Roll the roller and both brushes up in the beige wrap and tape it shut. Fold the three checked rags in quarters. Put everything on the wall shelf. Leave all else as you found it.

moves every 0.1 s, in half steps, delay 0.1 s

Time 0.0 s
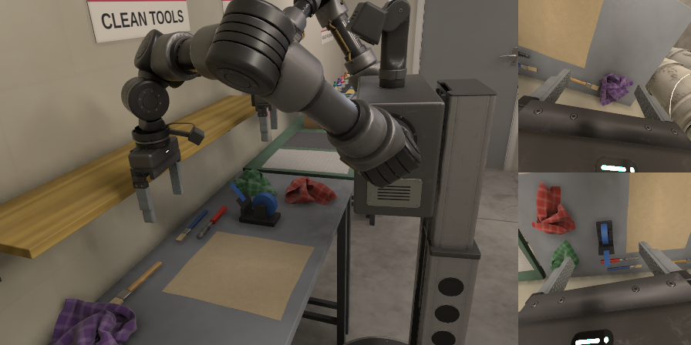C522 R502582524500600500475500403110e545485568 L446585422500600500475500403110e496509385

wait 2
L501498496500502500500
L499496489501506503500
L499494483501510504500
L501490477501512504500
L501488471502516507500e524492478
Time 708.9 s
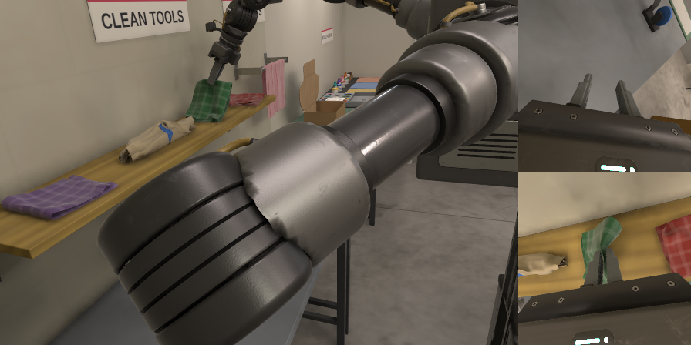C522 R460547555449585513533506594008e557482549 L466621393495566575588467535041e489532299

R512524529497498501500e514510515
R512526527
R511530525
R511530525
R511530525
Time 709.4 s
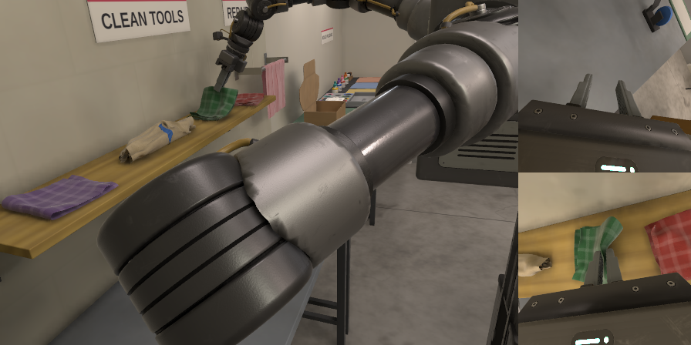C522 R463555562448585511533508594008e560486553 L466621393495566575588467535041e490532299

R512530523499498502500
R510534520497498501500
R508536520
R506532519
R506526513
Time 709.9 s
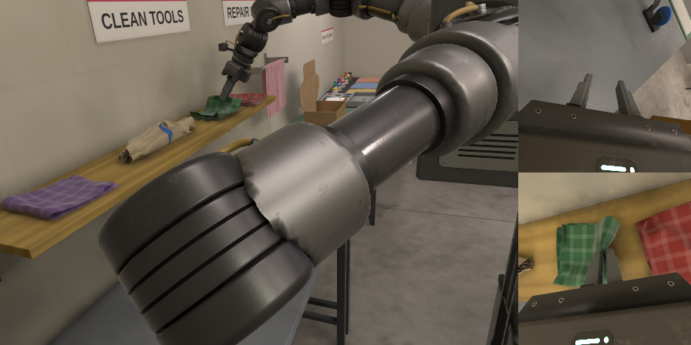C522 R465564568447585509532509594008e562492556 L466621393495566575588467535041e490532299

R504516508499500502500
R501508503
hold
hold
hold
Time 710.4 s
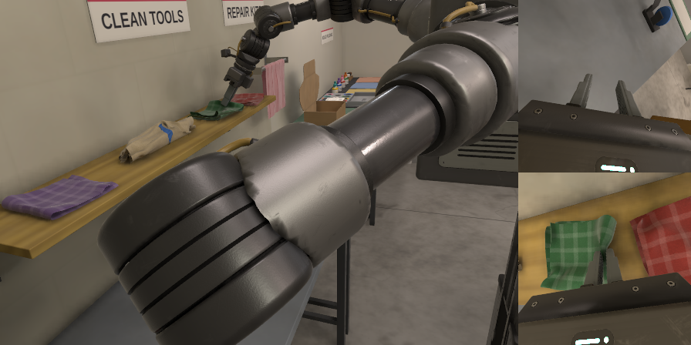C522 R466567569447584509531510594008e563494557 L466621393495566575588467535041e489532299

R503498505500500500530
R505496510
R505496510
R504496508
R503496505
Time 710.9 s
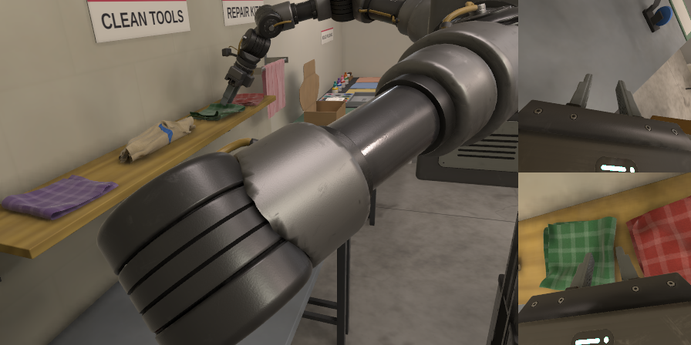C522 R466566571447584509531510594038e564494558 L466621393495566575588467535041e489532299

R503496505
R501490503501500498500
R503480499
R502462494503502499500
R502450492505504497506
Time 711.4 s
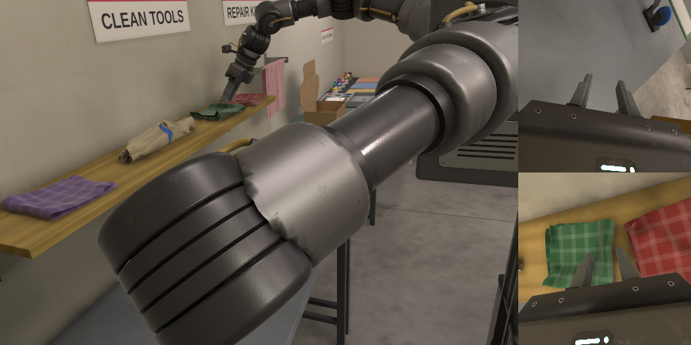C522 R467562572448585510532509594038e564491557 L466621393495566575588467535041e489532299

R505446485507504498500
R507448477507504498511
R511450474507502498500
R511454472504502499505
R511456472504504499500
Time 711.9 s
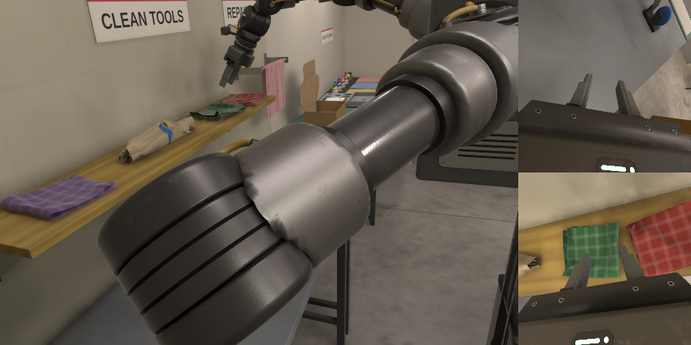C522 R469548566449584516535503594054e566482555 L466621393495566575588467535041e489532299

R511454474504504499500e505462485
R509464480
R507476485503502499500
R502490492
hold
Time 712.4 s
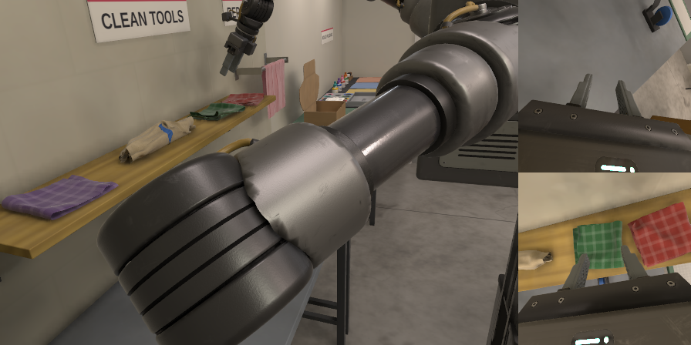C522 R471540561450584520537500593054e567475552 L466621393495566575588467535041e489532299

hold
hold
R509498497500500500504 L502496501500500500503
R521494492500500500511 L506492502500500500509
R537490489 L510486503
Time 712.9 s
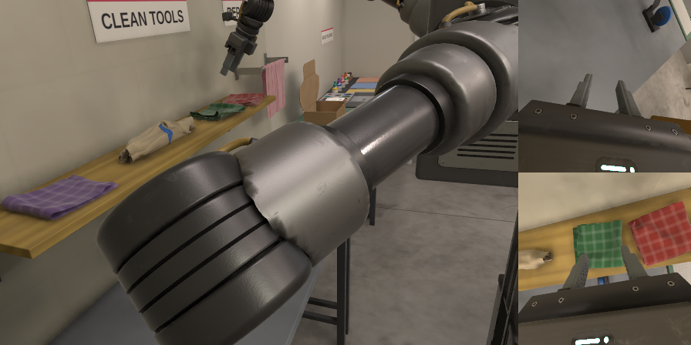C522 R473540560450584520537500593064e569475553 L466621393496566575588467535042e490532299

R551490485499500497507 L511482504499500502515
R556490484 L513480504
R557490485499500497507 L513482504500500500508
R556494484499500496500 L511482504
R554496482497500495503 L511482504500500500507
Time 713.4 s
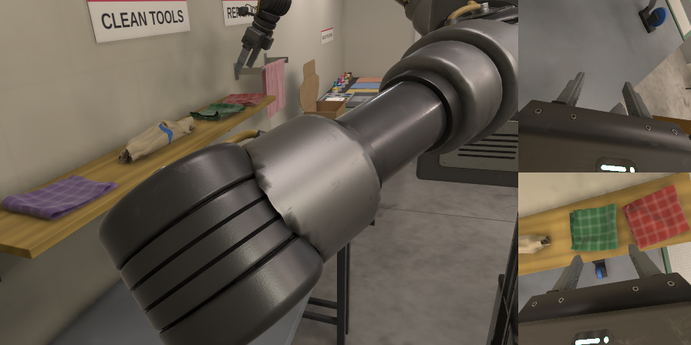C522 R487537556452585520537500593078e580473557 L469616395495567575588468535065e491530297

R554498482497500495500e539490509 L513480504
R556500483497500495504 L513480504500500500508
R558502483498500493500 L513480504
R556506483496500492504 L513482504500500500507
R556508483496500492500 L513482506
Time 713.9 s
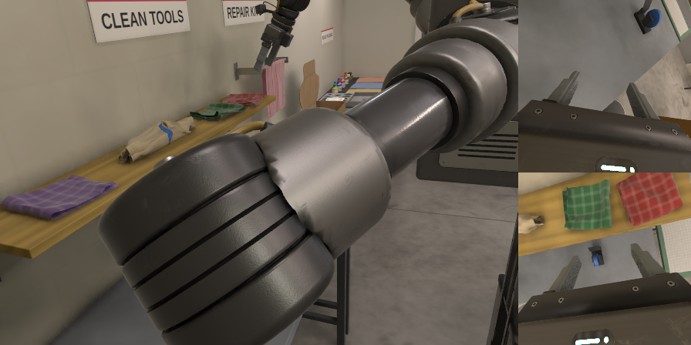C522 R503537552456588518538500593089e590472560 L473611396495566575588468535087e492528295

R552506483498498493500 L511482506500500500503
R540504488497500495500 L510486503
R528504490 L508490502
R514502496499500497500
hold
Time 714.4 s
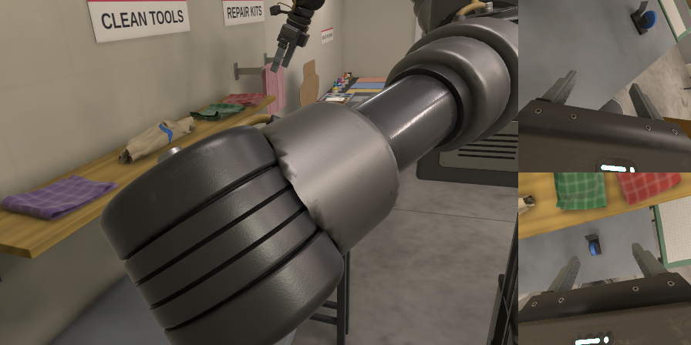C522 R512539549459590516537500593089e596473562 L475607397495567574588468535090e493527294

R498500499
hold
hold
hold
hold
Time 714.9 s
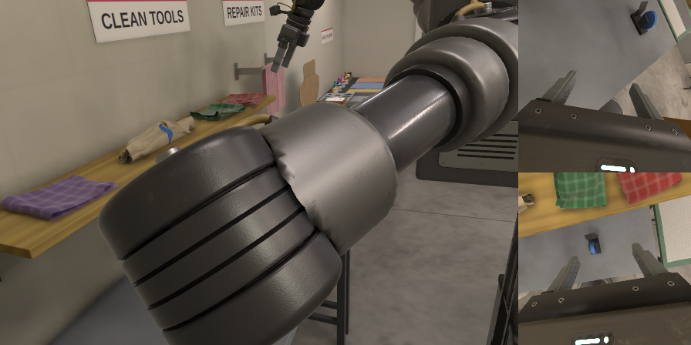C522 R512539549459590516537500593089e596473562 L475607397495566575588468535090e493527294

R502500501
hold
hold
hold
hold
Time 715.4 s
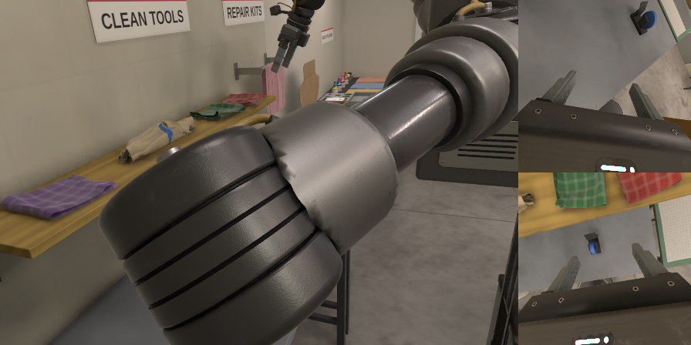C522 R512539549459590516537500593089e596473562 L475608397495566575588468535090e493527294

hold
hold
hold
hold
hold
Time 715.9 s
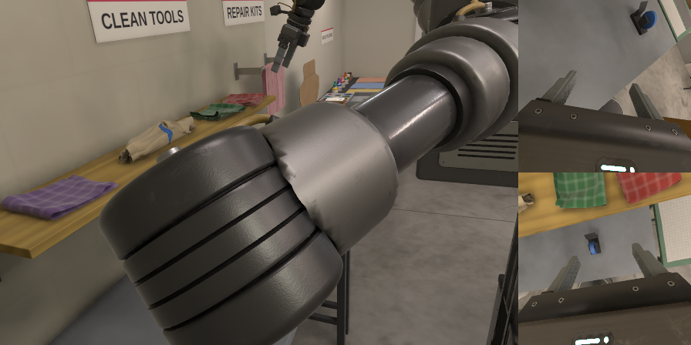C522 R512539549459590516537500593089e596473562 L475607397495566575588468535090e493527294

done
